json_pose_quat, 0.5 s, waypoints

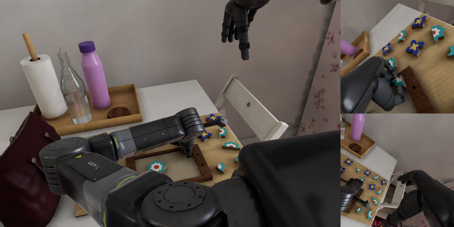R 436 22 409, 0 0 -100, 100 0 0, 96, tips 15 -12 123, 21 106 124, 4 106 125, -13 107 122, -28 104 102. L 513 132 24, 0 0 -100, -100 -5 0, 9, tips 18 -30 106, 18 -63 108, 6 -45 63, -10 -42 56, -22 -42 51. Base. Camera -105 248 621, 82 -9 -57, -15 -99 -6
{"right": {"position": [0.436, 0.022, 0.409], "rotation": [0.001, 0.707, 0.707, -0.001], "gripper": 0.096, "thumb": [0.015, -0.012, 0.123], "index": [0.021, 0.106, 0.124], "middle": [0.004, 0.106, 0.125], "ring": [-0.013, 0.107, 0.122], "little": [-0.028, 0.104, 0.102]}, "left": {"position": [0.513, 0.132, 0.024], "rotation": [0.001, 0.726, -0.687, -0.001], "gripper": 0.009, "thumb": [0.018, -0.030, 0.106], "index": [0.018, -0.063, 0.108], "middle": [0.006, -0.045, 0.063], "ring": [-0.010, -0.042, 0.056], "little": [-0.022, -0.042, 0.051]}, "base": [0.000, 0.000, 0.000]}

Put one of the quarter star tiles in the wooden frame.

{"right": {"position": [0.437, 0.022, 0.409]}, "left": {"position": [0.514, 0.132, 0.023], "gripper": 0.011, "thumb": [0.018, -0.029, 0.106], "index": [0.018, -0.064, 0.108], "middle": [0.006, -0.045, 0.062], "ring": [-0.010, -0.041, 0.056], "little": [-0.022, -0.041, 0.051]}}
